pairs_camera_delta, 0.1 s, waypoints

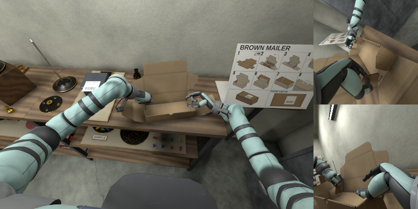R 152 -15 645, -96 23 15, -17 -93 32, 13, tips 13 21 104, 13 57 106, 5 37 62. L -57 -7 670, -2 32 95, -100 8 -5, 0, tips 15 -31 90, 16 -43 92, 6 -38 52. Base. Head 6 50. Camera 579, -1 -59 -80

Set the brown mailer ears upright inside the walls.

R: position x=-1 y=+4 z=+4 rotation rx=+0.6 ry=-0.7 rz=+1.2 grip=+4 thumb thumb_x=-7 thumb_y=-5 thumb_z=+0 index index_x=+1 index_y=+1 index_z=+0 middle middle_x=+0 middle_y=-1 middle_z=+1 | L: position x=+0 y=+7 z=+4 rotation rx=+5.4 ry=-0.4 rz=+0.4 thumb thumb_x=+2 thumb_y=-12 thumb_z=-7 index index_x=+3 index_y=+12 index_z=-9 middle middle_x=+0 middle_y=+0 middle_z=+0 | base forward=+0 left=-1 turn_left=+0.0 | head pan=-0.3 tilt=-0.1
